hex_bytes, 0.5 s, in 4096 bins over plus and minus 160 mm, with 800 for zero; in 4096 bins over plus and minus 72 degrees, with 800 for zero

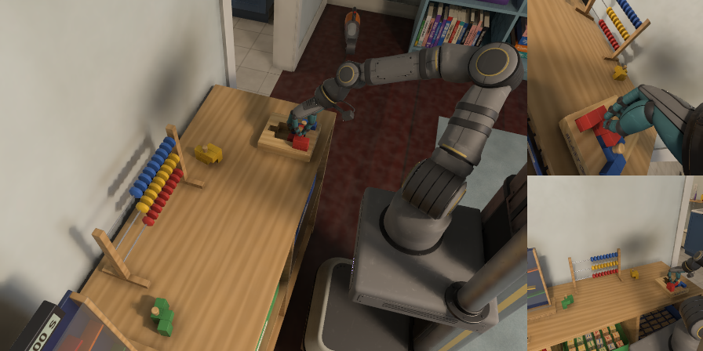R 104 818 785, -6 100 1, -100 -6 -6, 2, tips 13 30 105, 20 40 104, 5 48 106. Base. Camera 897, 0 79 61, 100 0 0

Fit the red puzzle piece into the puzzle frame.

8077F38A3800800800FFF800800800800800800800800800800800800
